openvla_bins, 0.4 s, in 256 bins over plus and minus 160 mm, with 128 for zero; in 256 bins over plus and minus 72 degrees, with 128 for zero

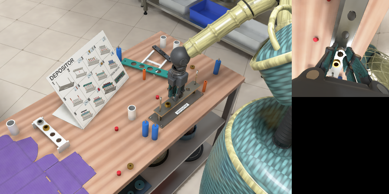R 143 -13 1404, -1 69 72, 71 52 -48, 26. Base. Camera 1106, 2 -69 -72

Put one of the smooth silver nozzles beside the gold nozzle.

128 139 139 128 128 128 0 128 128 128
